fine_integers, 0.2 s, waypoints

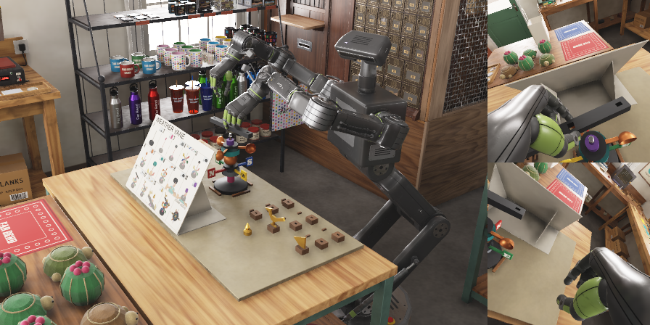R 482 -324 309, -1 0 -100, 99 17 -1, 8, tips 15 30 124, 15 63 126, 7 43 75, -10 40 66, -21 39 59. L 524 -60 278, 14 -34 -93, -92 -39 0, 7, tips 16 -31 124, 15 -62 125, 7 -45 62, -10 -43 56, -22 -42 51. Base. Camera 1053 1734 1008, -28 -86 -42, -95 31 0
48219,-32418,30920,-20207,-23963,166,821,1515,2987,12424,1546,6283,12563,653,4332,7458,-999,4046,6570,-2140,3925,5922,52395,-5954,27810,24174,-16029,4580,736,1628,-3110,12397,1545,-6200,12543,691,-4493,6243,-1043,-4260,5580,-2191,-4182,5093,0,0,0

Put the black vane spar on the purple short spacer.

48201,-32384,30951,-20211,-23968,166,862,1529,2946,12424,1533,6282,12563,649,4322,7456,-1005,4051,6541,-2112,3919,5927,51977,-8403,26493,23484,-16781,4540,0,1889,-5326,11585,1938,-3923,11655,690,-4496,6237,-1065,-4286,5548,-2150,-4178,5090,4,-13,4
